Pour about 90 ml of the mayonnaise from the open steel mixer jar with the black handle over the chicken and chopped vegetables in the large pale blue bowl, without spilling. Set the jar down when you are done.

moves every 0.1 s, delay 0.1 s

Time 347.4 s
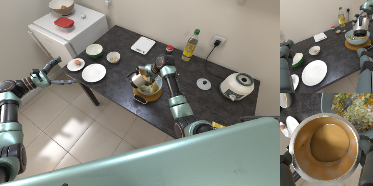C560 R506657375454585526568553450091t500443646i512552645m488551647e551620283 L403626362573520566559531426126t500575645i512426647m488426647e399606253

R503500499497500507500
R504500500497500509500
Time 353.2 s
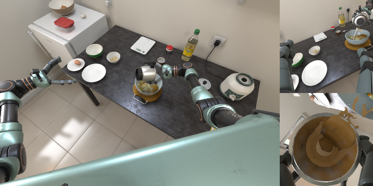C560 R516652378403524508512570429091t500443646i512551645m488551647e572611298 L403626362573520566559531426126t500575645i512426647m488426647e399606253

hold
hold
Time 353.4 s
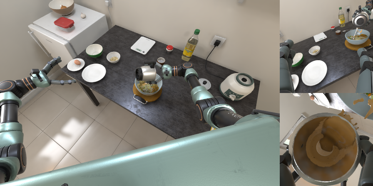C560 R516652378403525508512570429091t500443646i512551645m488551647e572611298 L403626362573520566559531426126t500575645i512426647m488426647e399606253

hold
R501498499499500502500
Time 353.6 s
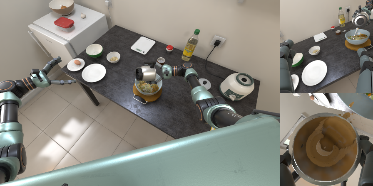C560 R516652378403525508512570429091t500443646i512551645m488551647e572611298 L403626362573520566559531426126t500575645i512426647m488426647e399606253

R502498499499500503500
R502497499499500504500
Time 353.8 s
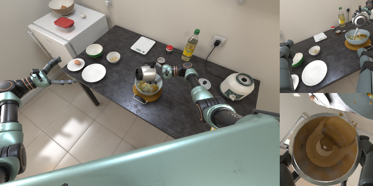C560 R516652378403524508511569429091t500443646i512551645m488551647e572610299 L403626362573520566559531426126t500575645i512426647m488426647e399606253

R502497500499500504500
R502498500499500504500
